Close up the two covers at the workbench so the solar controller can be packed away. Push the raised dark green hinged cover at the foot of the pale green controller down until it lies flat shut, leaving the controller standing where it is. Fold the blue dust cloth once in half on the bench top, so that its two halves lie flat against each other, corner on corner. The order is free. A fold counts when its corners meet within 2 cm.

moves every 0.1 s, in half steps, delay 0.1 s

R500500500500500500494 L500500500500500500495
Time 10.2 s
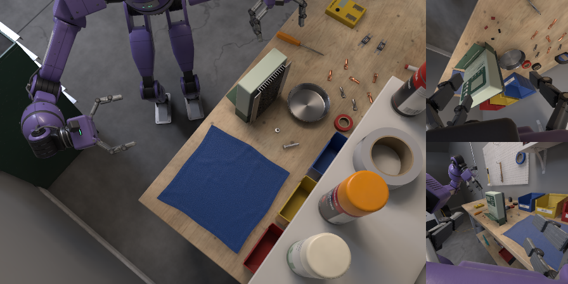C571 R434749355595507531526536410128e346790400 L547745427514590459597496523128e569734516

R507502505496500500500 L504492491497504501500
R517506511490498503483 L511482476492510503485
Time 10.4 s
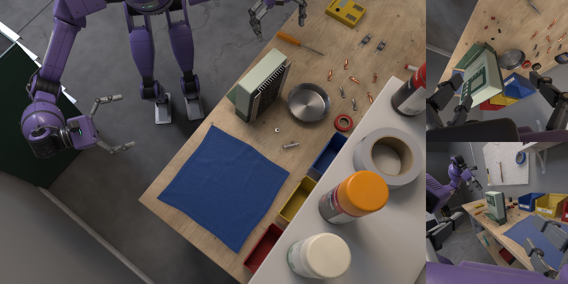C571 R434749355595507531526535410128e346790400 L547745426514590459597496523128e569734516

R529510520485498505500 L519472460486516508500
R537514525481498505487 L525462445484522509474
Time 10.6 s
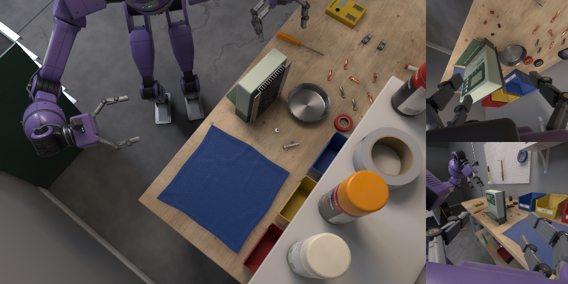C571 R437750356594510531527532409111e346790400 L549742423510589455598498518126e570735515

R542516529476498506500 L526462439481526510500
R545518528476498506484 L524466437477526508487
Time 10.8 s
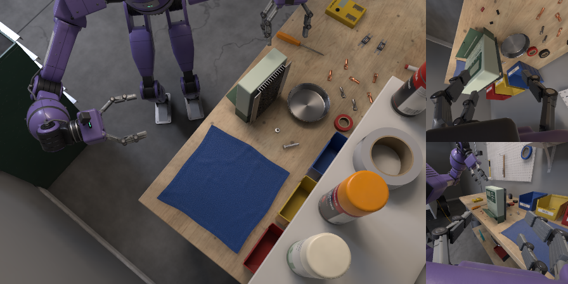C571 R442752360594516531527522406099e347790400 L552737415499585447600504506102e571736512

R546518531476496506500 L522472436476526506500
R548516531476496508484 L521478435476526506487
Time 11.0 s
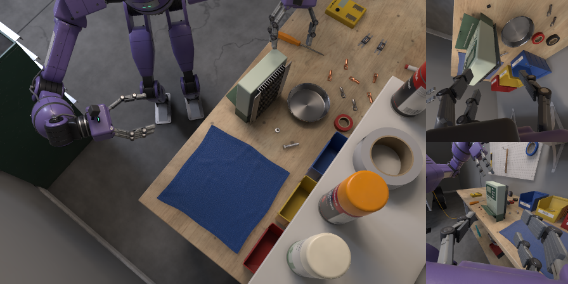C571 R446754362593520530527516405088e348791400 L554734409494581442600507498091e571736510

R548516531476498508500 L519486434474526505500
R548518531476498506484 L518492436473524503486e504510484
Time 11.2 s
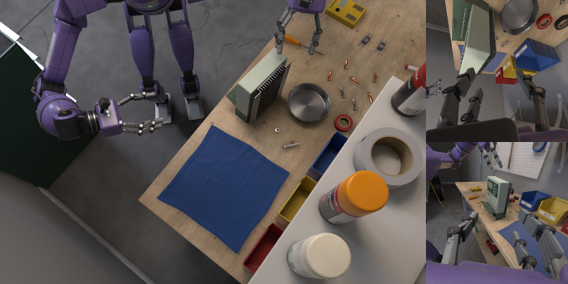C571 R452755366592525529528508404076e350791399 L557732402485576436599509487081e572737508

R550516532476496506500 L514496437474524501500
R550516532474496505483 L512502436474524501485
